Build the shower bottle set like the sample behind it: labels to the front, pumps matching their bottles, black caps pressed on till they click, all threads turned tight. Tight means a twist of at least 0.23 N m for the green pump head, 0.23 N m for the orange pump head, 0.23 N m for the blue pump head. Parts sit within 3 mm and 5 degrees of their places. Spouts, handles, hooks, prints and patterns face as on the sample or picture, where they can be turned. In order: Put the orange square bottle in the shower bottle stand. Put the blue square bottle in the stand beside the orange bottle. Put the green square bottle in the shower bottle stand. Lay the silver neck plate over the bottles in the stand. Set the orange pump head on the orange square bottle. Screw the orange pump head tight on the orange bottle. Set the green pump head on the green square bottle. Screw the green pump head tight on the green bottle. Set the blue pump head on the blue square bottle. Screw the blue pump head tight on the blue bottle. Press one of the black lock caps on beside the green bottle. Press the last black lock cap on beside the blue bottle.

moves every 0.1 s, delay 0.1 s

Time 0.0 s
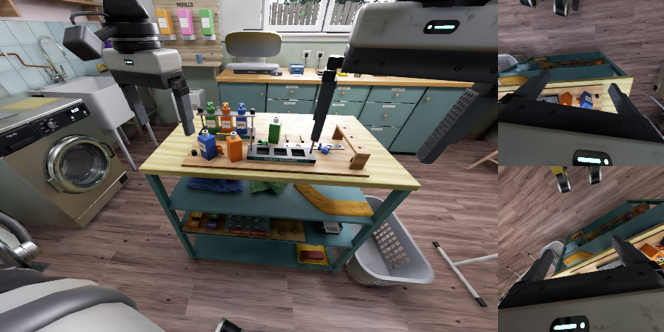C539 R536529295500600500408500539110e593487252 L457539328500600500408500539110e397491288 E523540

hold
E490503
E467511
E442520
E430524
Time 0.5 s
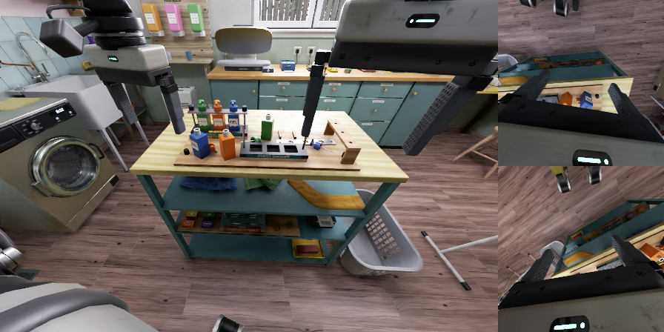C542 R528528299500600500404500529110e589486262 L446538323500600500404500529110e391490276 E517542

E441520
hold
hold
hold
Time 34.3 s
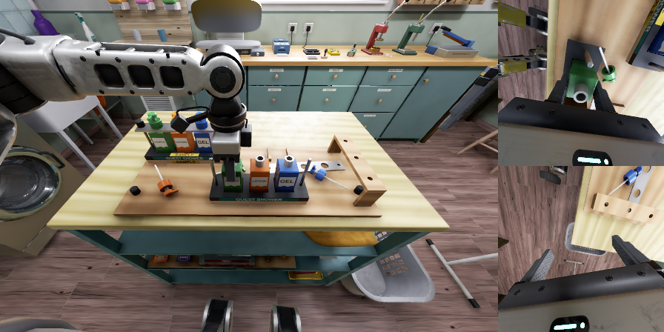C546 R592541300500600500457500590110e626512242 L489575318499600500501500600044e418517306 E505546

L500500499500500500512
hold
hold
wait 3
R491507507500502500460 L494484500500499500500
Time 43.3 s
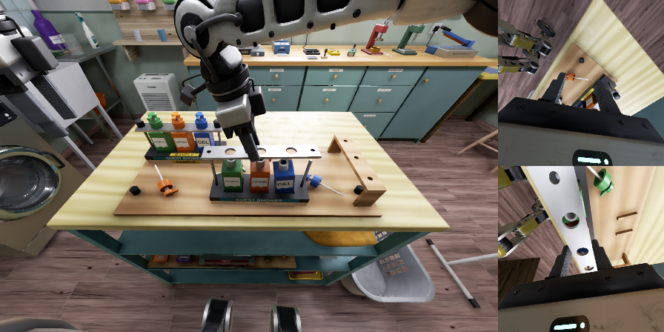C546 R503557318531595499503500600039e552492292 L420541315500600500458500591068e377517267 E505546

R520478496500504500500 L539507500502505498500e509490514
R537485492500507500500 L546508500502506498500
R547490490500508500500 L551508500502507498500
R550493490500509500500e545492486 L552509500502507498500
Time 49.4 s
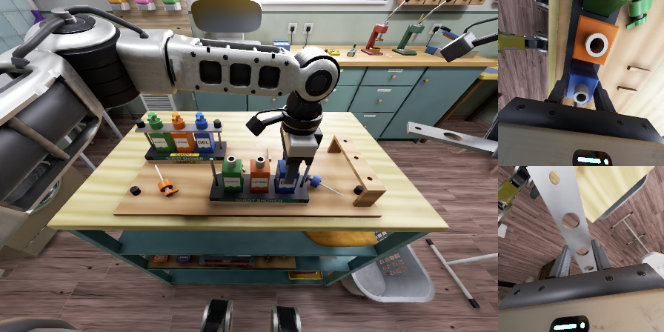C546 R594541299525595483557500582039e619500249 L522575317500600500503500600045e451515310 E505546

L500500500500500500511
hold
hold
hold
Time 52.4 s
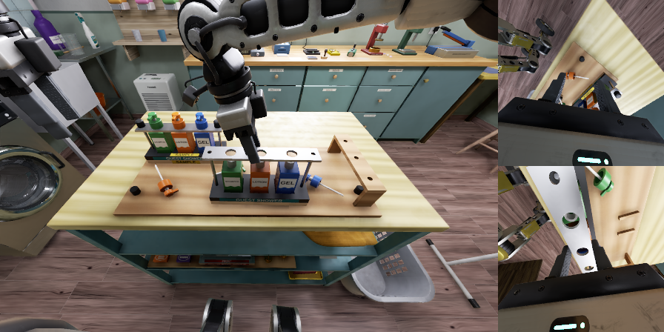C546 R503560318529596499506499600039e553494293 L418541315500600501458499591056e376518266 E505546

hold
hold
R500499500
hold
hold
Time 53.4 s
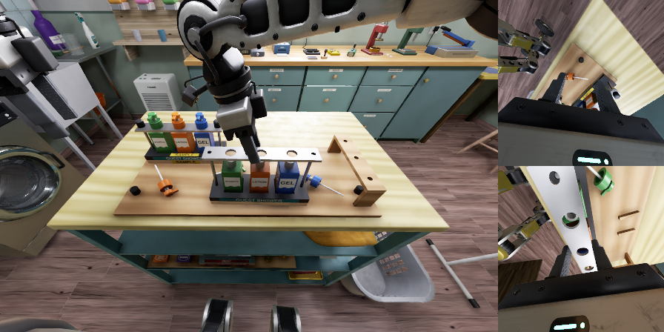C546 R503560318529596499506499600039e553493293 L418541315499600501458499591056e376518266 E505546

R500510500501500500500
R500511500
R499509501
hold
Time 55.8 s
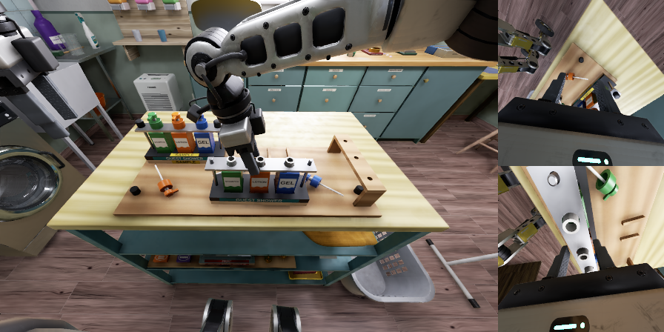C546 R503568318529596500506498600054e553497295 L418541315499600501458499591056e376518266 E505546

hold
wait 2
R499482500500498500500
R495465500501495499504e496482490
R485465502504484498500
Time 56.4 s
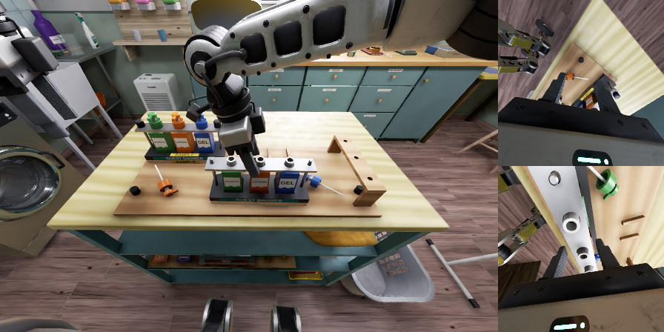C546 R502563318529596501504498600054e552493293 L418541315499600500458499591056e376518265 E505546

R475475503506473496500
R471487504508467495500
R470497504508466495500
R469501504508466495500
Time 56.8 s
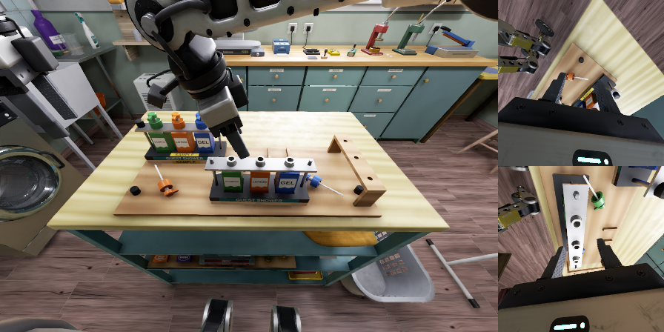C546 R492554319530593523463489592058e543490290 L418541315499600501458499591056e376518266 E505546

R468502504508467495500
R467502503508467496500
R467501503508466496500
R467501502508466495500e489497495
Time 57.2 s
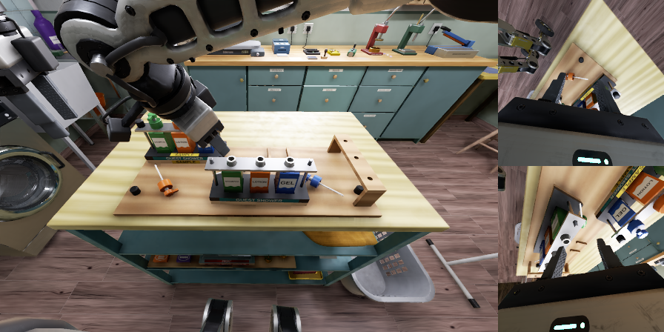C546 R480555321521587544426485566058e538490288 L418541315499600501458499591056e376518266 E505546

R466501502508467495500
R466502501508467496500
R466502501508466496500
R466502500508466495500
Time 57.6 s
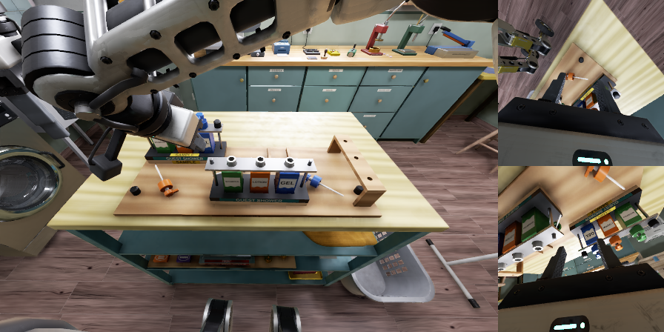C546 R465555322500580560403486519058e534490287 L418541315499600501458499591056e376518266 E505546

R465503500508466495500
R465508499508466496500
R467516498507468496500
R475531498506475496500
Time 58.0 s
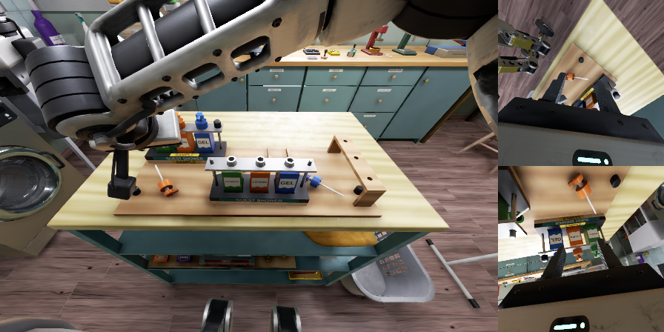C546 R449557321473573563406494466058e532493288 L418541315499600501458499591056e376518266 E505546

R483543499504484498500e492528511
R492542500502492499500e497537515
R498534500e501538515
R501521500e503527510
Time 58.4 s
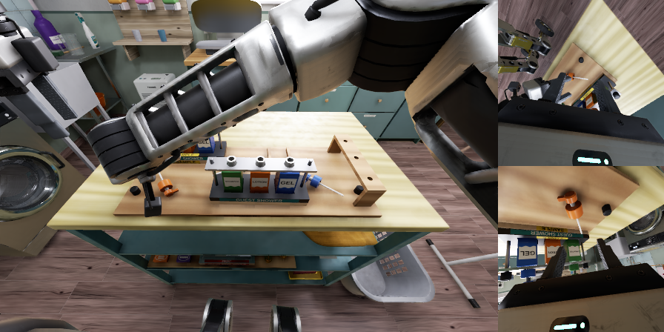C546 R441575321459571558419501442058e529509295 L418541315499600501458499591056e376518266 E505546

R501509500e503514505
Re501506502
hold
hold
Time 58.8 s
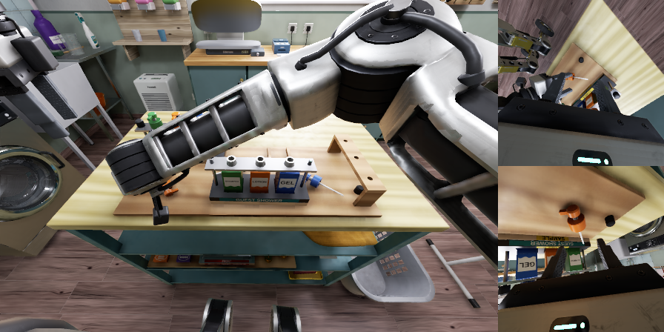C546 R441578321459571558418501442058e530512296 L418541315499600501458499591056e376518266 E505546

R500512500499500501500e502514504
R500523500e501526506
R500526500e499524504
R500523500e496517501
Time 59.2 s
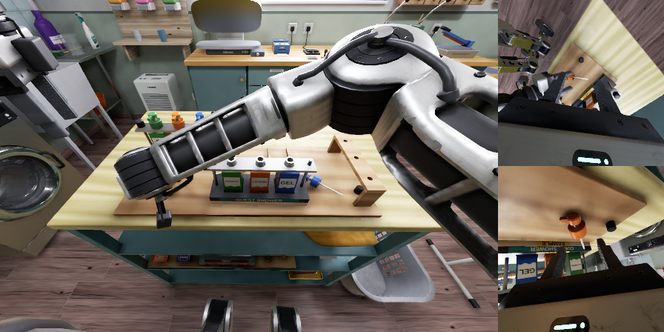C546 R441584321459571557418500442058e530518297 L418541315499600501458499591056e376518266 E505546

R500518500e498515501
R500513500e499514501
R500507500e500511501
R500503500e501509501
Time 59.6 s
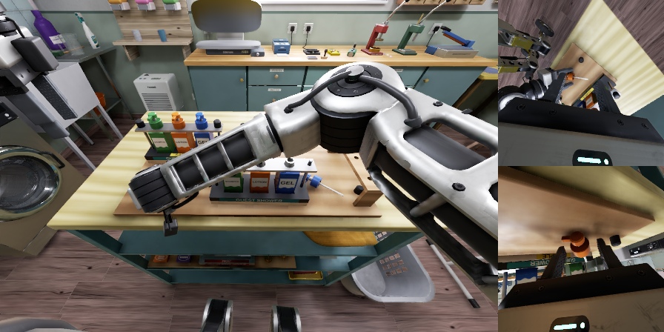C546 R441592321459571558418500442058e530525298 L418541315499600501458499591056e376518266 E505546

Re502505501
hold
hold
R500500499500500500470
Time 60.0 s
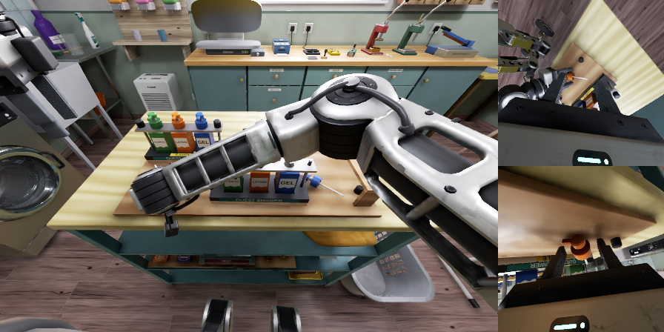C546 R441593321459571558418500442058e530528298 L418541315499600501458499591056e376518266 E505546

hold
R500500500
hold
hold
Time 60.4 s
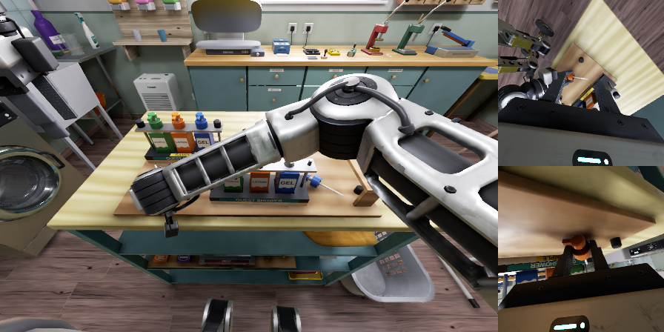C546 R441593321459571558418500442032e530528298 L418541315499600501458499591056e376518266 E505546

R500500500500500500495
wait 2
R500487500500500500490
R500472500
R500459500
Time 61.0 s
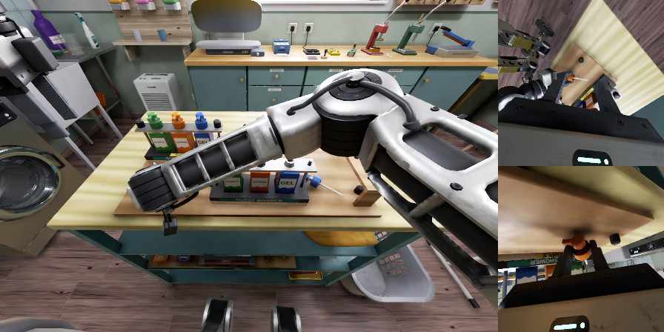C546 R441589321459571557418500442032e531526298 L418541315499600501458499591056e376518266 E505546

R501451500
R502446500499501500500
R505447500496503501500
R516456500486508503500e519485501
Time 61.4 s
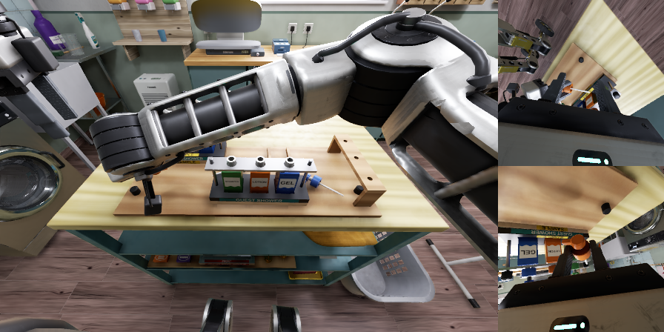C546 R442564321460572556417498444032e535512298 L418541315499600501458499591056e376518266 E505546

R527466499477513505500e528495505
R534479499472516507500
R535490498470518507500
R535495497469518507500
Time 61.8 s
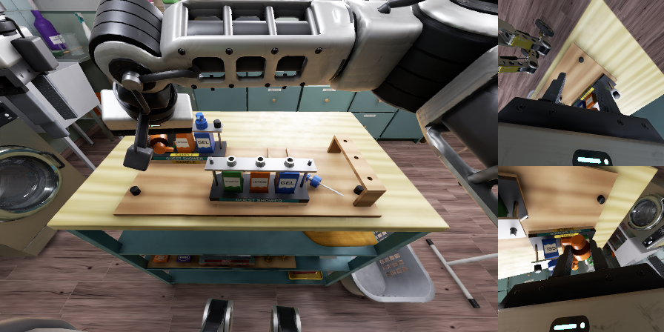C546 R456553320462586534409472470032e548512300 L418541315499600501458499591056e376518266 E505546

R535496497469518507500
R535496497469518507500
R534495497469518507500
R534493497469518507500
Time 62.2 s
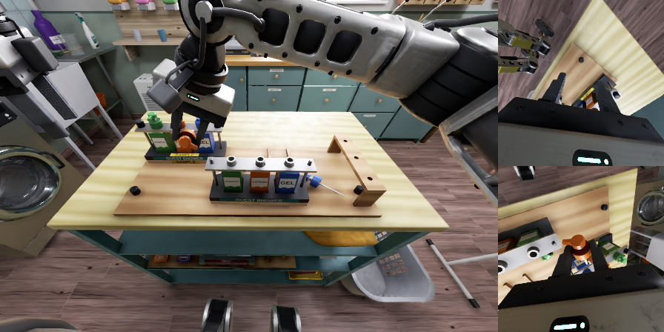C546 R471551318457590502411457513032e563519301 L418541315499600501458499591056e376518266 E505546

R534493497469518507500
R533492498469518507500
R533492498470518507500
R532491498470518507500
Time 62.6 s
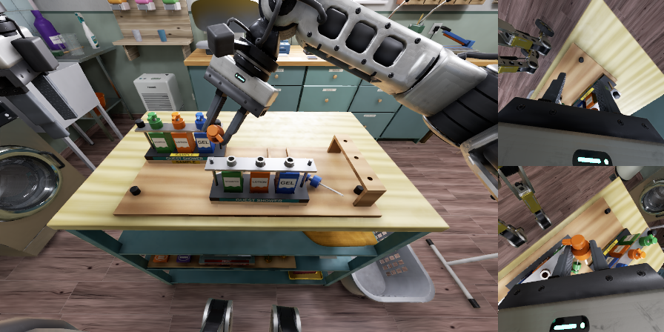C546 R484548317446581478423462551032e574525300 L418541315499600501458499591056e376518266 E505546

R532490499470517507500
R532490500470517507500
R530491500472516507500
R523493500478512506500
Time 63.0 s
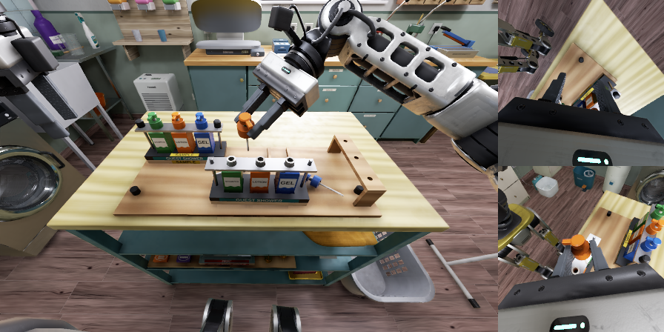C546 R500543317428557462447489584032e590536293 L418541315499600501458499591056e376518266 E505546

R515495501485508504500
R508497501492505501500
R503499500497502500500
hold
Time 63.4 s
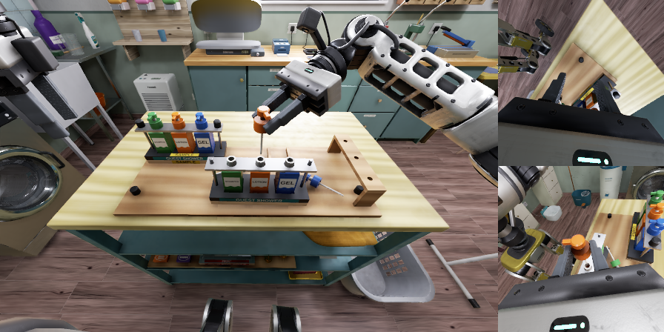C546 R504542317422549460454500589032e595538290 L418541315499600501458499591056e376518266 E505546

hold
R500511500
R500522500
R500528500e503512496
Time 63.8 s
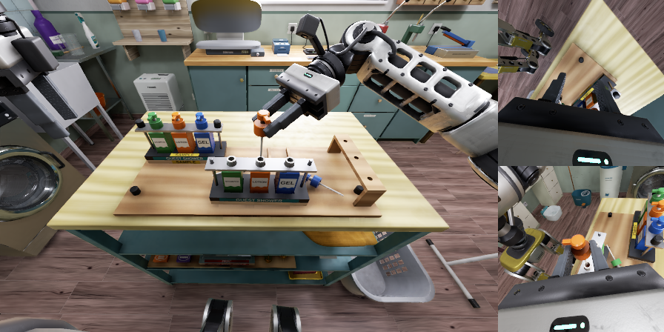C546 R504546317423549460454500589032e595541290 L418541315499600501458499591056e376518266 E505546

R500528500e503510496
R500527500e502512496
R500524500e501511497
R500515500e500505499
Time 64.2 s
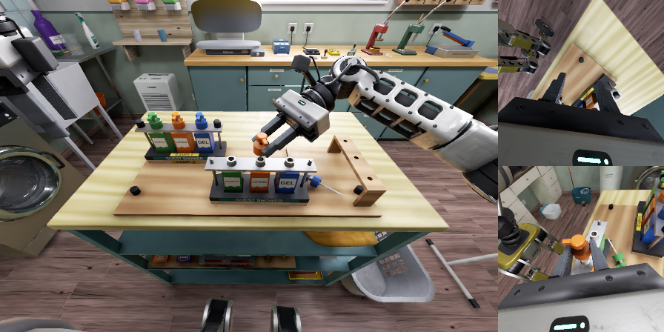C546 R504558317422549460454500589032e596545288 L418541315499600501458499591056e376518266 E505546

R500506500
R500502500
hold
hold
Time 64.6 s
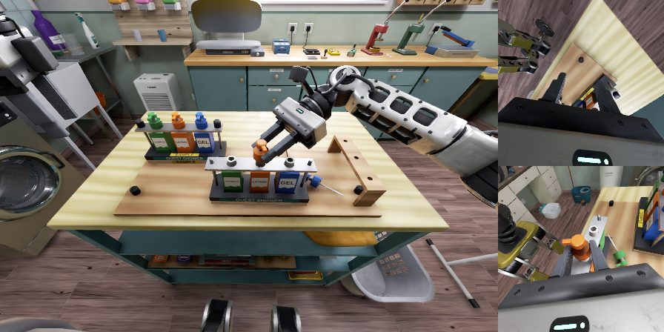C546 R504560317423549460454500589032e596546288 L418541315499600501458499591056e376518266 E505546

R500504500
R500508500499499501500
R500509500
R500507500
R500504500
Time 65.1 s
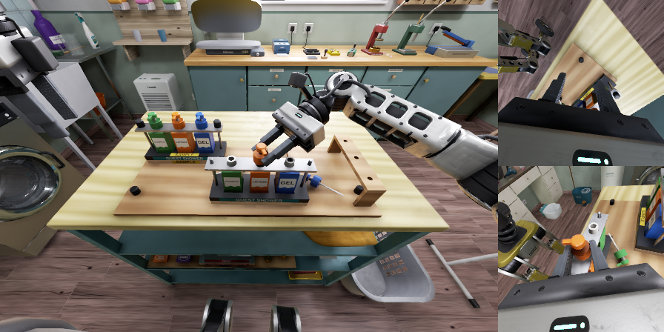C546 R504563317422548459453500588032e595548288 L418541315499600501458499591056e376518266 E505546

hold
hold
R500500500500500500524
hold
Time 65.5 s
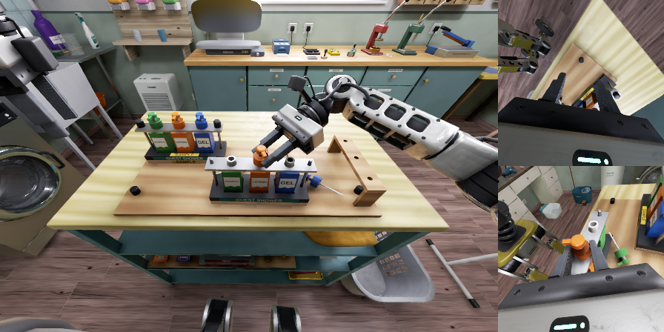C546 R504563317422548459453500588032e595548288 L418541315499600501458499591056e376518266 E505546

hold
hold
R500499500502497497500
R500499500504492493500
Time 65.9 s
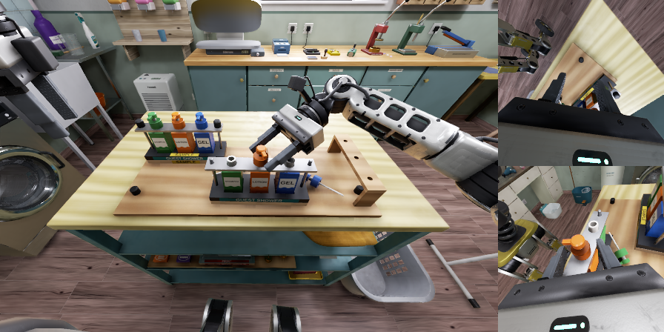C546 R504563317424550458452500588056e595547288 L418541315499600501458499591056e376518266 E505546

R500499500508486488500
R501498499512480483500
R502498499516476482500
R502499500519475482500
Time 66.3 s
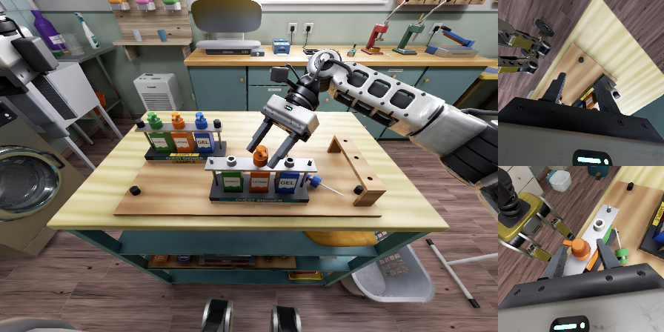C546 R505563317446569451433500574056e587540294 L418541315499600501458499591056e376518266 E505546

R502499501520475484500
R501500501521475486500
R501501501523475488500
R501502501524475491500
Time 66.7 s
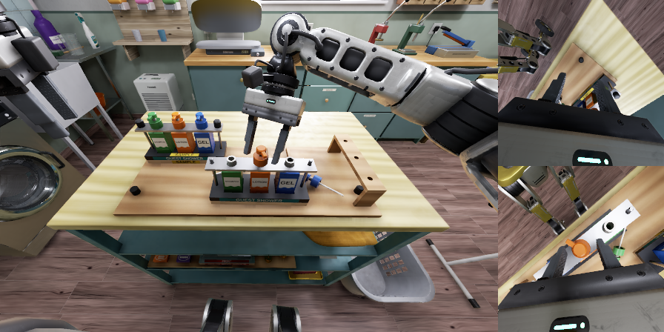C546 R505563317486593466408500538056e574527300 L418541315499600501458499591056e376518266 E505546

R501502501524475493500
R501503501525475495500
R500503501519474498500e506489497
R500501501509472500500
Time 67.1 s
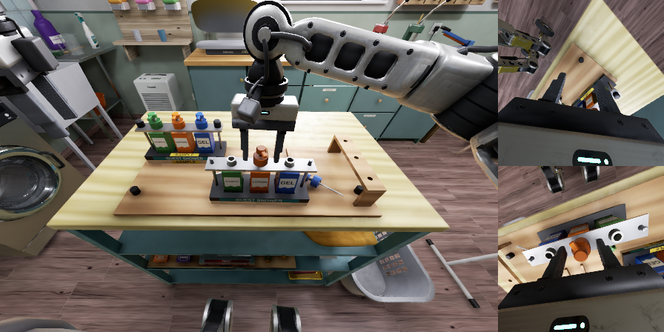C546 R506564318500600498400500500056e574521299 L418541315499600501458499591056e376518266 E505546

R500500501502475500500
R500500500500483500500
R500500499499490500500
hold
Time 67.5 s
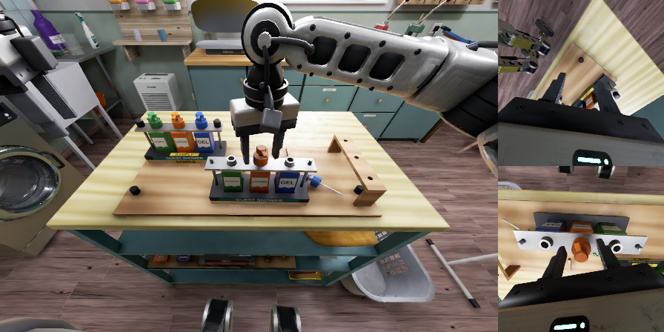C546 R506564318501600500404501472056e574521299 L418540315499600501458499591056e376518266 E505546

R499500500500499500500
hold
hold
hold
R500500500500500500472
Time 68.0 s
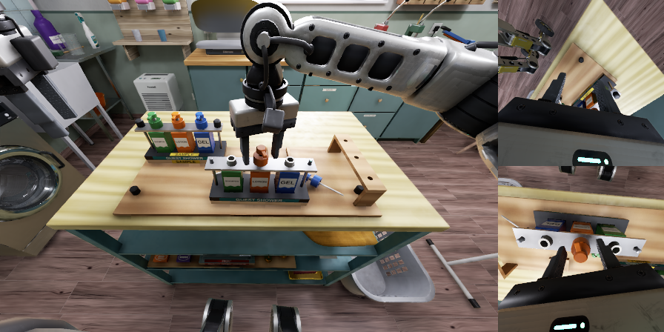C546 R506564318501600500404501471056e574521299 L418540315499600501458499591056e376518266 E505546

hold
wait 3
R500500500500500500495
hold
hold
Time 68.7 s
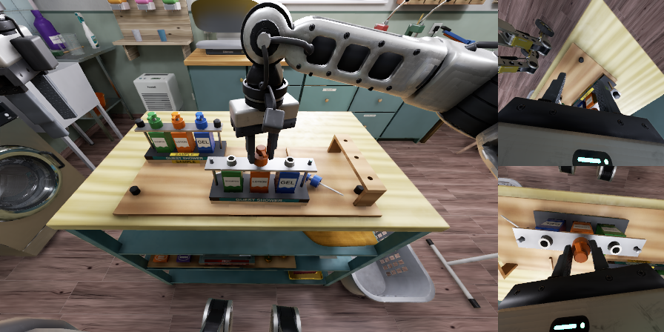C546 R506564318501600500404500471033e574521299 L418540315499600501458499591056e376518266 E505546

R500500500500510500490
R500500500500521500500
R500500500500535500500
R500500500500546500500
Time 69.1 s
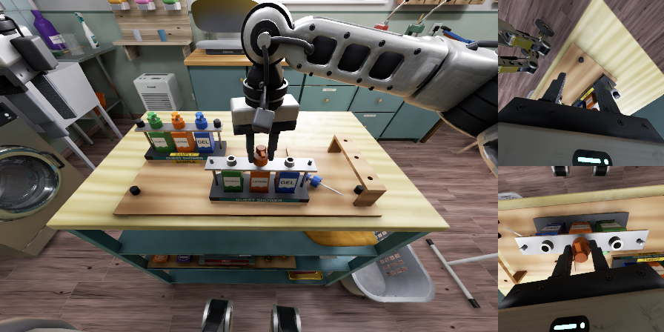C546 R506564318500600500400500501033e574520299 L418540315499600501458499591056e376518266 E505546

R500500500500551500500
R500500500500552500500
R500500500500552500500
R500500500500552500500
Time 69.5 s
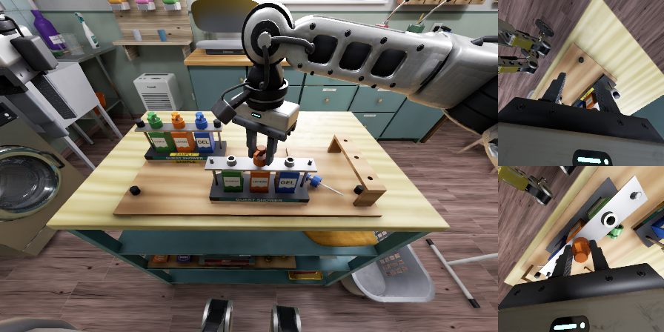C546 R506564318500600499430500571033e574519299 L418540315499600501458499591056e376518266 E505546

R500500500500553500500
R500500500500553500500
R500500500500552500500
R500500500500552500500
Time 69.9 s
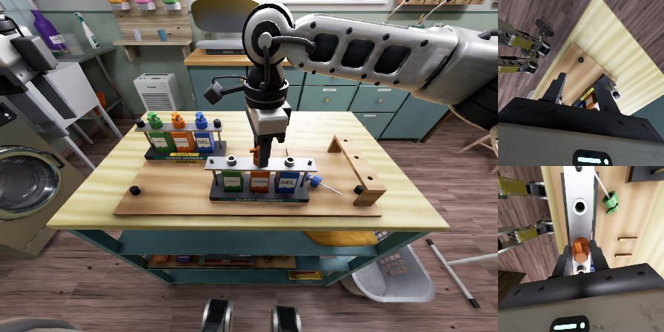C546 R506564318500600500501500600033e575517298 L418540315499600501458499591056e376518266 E505546

R500500500500552500500
R500500500500552500500e501491498
R500500500500552500500
R500500500500552500500
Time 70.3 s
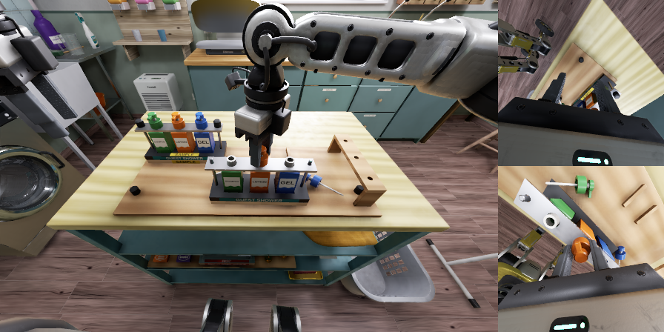C546 R506564318499600500565500576033e575515298 L418541315499600501458499591056e376518266 E505546

R500500500500552500500
R500500500500552500500
R500500500500553500500
R500500500500553500500
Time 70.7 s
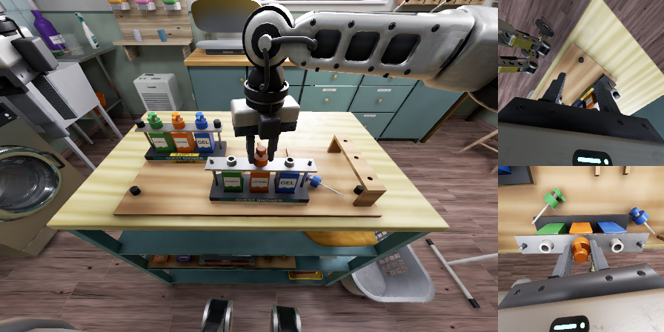C546 R506564318500600500600500498033e575511297 L418541315499600501458499591056e376518266 E505546

R500500500500552500500
R500500500500549500500
R500500500500535500500
R500500500500519500523
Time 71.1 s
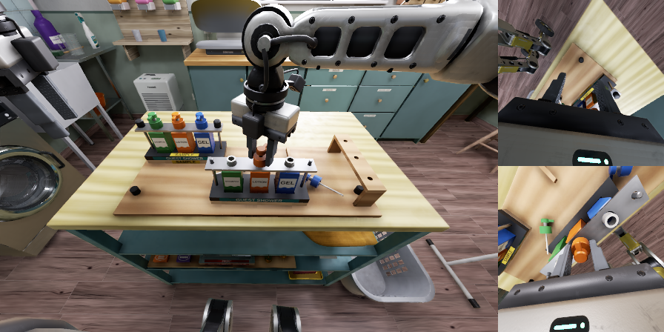C546 R506564318500600500576500435033e575508296 L418541315499600501458499591056e376518266 E505546

R500499500500508500500
hold
R500500500
R500500500500496500500
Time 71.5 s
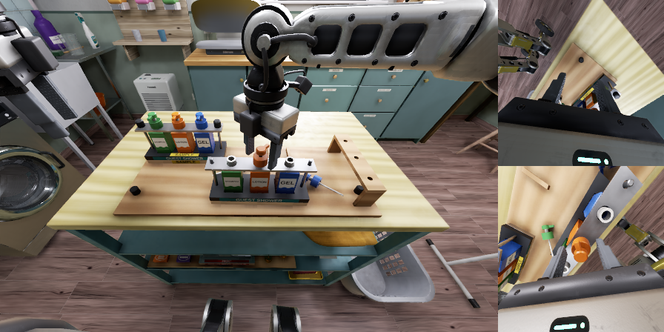C546 R506564318500600500571500430056e575508296 L418541315499600501458499591056e376518266 E505546

R500500500500479500500e499500500
R500500500500460500500
R500500500500451500500
R500500500500449500500
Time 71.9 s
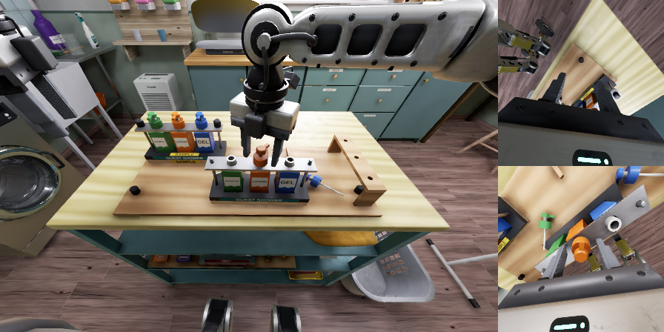C546 R506564318500600500596500473056e575509297 L418540315499600501458499591056e376518266 E505546

R500500500500449500500
R500501500500449500500
R500500500500449500500
R500500500500450500500
